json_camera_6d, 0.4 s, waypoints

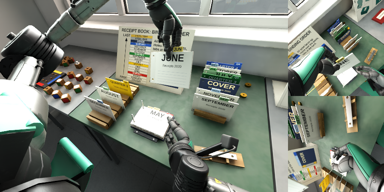R 96 90 457, -28 -59 76, 51 58 64, 14, tips 15 32 125, 23 62 125, 6 61 125, -10 40 66, -22 39 59. L 81 -130 412, 0 95 31, -68 23 -70, 0, tips 15 -40 124, 23 -54 126, 7 -54 125, -10 -42 56, -22 -42 51. Base. Head 38 36. Camera 1239, -12 -71 -70
{"right": {"position": [0.096, 0.090, 0.457], "rotation": [0.817, -0.560, -0.139, 0.506, 0.580, 0.638], "gripper": 0.014, "thumb": [0.015, 0.032, 0.125], "index": [0.023, 0.062, 0.125], "middle": [0.006, 0.061, 0.125], "ring": [-0.010, 0.040, 0.066], "little": [-0.022, 0.039, 0.059]}, "left": {"position": [0.081, -0.130, 0.412], "rotation": [0.736, 0.212, -0.643, -0.677, 0.230, -0.699], "gripper": 0.000, "thumb": [0.015, -0.040, 0.124], "index": [0.023, -0.054, 0.126], "middle": [0.007, -0.054, 0.125], "ring": [-0.010, -0.042, 0.056], "little": [-0.022, -0.042, 0.051]}, "base": [0.000, 0.000, 0.000], "head": [0.663, 0.623]}

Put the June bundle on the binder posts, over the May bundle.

{"right": {"position": [0.120, 0.042, 0.420], "rotation": [0.661, -0.627, -0.412, 0.638, 0.179, 0.749], "gripper": 0.016, "thumb": [0.015, 0.030, 0.125], "index": [0.023, 0.063, 0.125], "middle": [0.006, 0.062, 0.125], "ring": [-0.010, 0.041, 0.065], "little": [-0.022, 0.039, 0.059]}, "left": {"position": [0.081, -0.130, 0.412], "rotation": [0.736, 0.211, -0.644, -0.677, 0.231, -0.698], "gripper": 0.000, "thumb": [0.018, -0.062, 0.115], "index": [0.021, -0.042, 0.121], "middle": [0.006, -0.043, 0.120], "ring": [-0.010, -0.042, 0.056], "little": [-0.022, -0.042, 0.051]}, "base": [0.000, 0.000, 0.000], "head": [0.662, 0.623]}
